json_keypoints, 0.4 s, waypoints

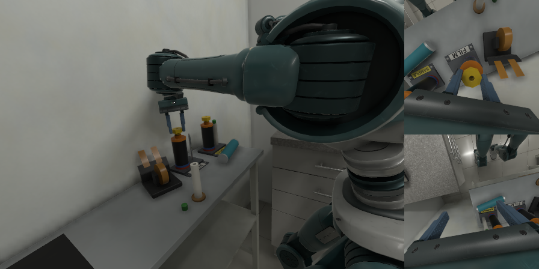R 304 -285 317, 0 0 -100, 0 100 0, 110. L 554 15 178, -11 9 -99, 62 79 0, 41. Base. Camera 15 519 385, 60 -74 -31, -79 -60 -11
{"right": {"points": [303.9, -284.6, 436.9, 303.9, -349.5, 316.8, 304.0, -219.5, 317.0]}, "left": {"points": [566.5, 4.1, 296.6, 572.4, 38.4, 177.8, 535.0, -9.4, 177.6]}, "base": [0.0, 0.0, 0.000]}

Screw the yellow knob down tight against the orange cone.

{"right": {"points": [303.8, -284.5, 437.0, 303.9, -349.4, 317.0, 303.9, -219.4, 317.1]}, "left": {"points": [565.5, 4.4, 295.6, 576.6, 44.5, 176.8, 529.1, -14.5, 176.7]}, "base": [-0.1, 0.0, 0.000]}
